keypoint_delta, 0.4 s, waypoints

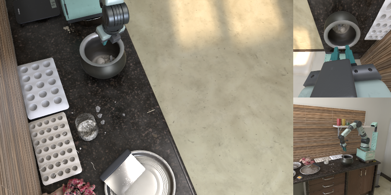R -120 947 787, -21 93 31, -82 0 -57, 22. Camera 1204, 3 87 49, 100 -4 0

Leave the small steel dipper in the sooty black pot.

R501491498501499501500499501
